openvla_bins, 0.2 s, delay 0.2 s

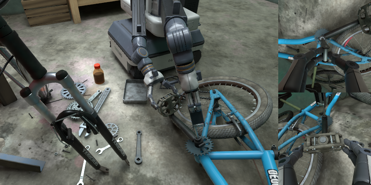R 121 34 891, 49 85 -21, -87 44 -24, 97, tips 0 -59 145, 12 55 147, -12 56 147. L 193 50 698, 31 82 48, 8 -52 85, 7, tips 0 15 146, 12 -10 146, -12 -9 147. Camera 821, 0 -75 -66

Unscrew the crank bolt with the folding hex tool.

128 128 128 128 128 128 167 128 128 128 128 128 128 128 128 128 124 128 130 103 63 91 0 128 128 127 128 128 128 128 128 128
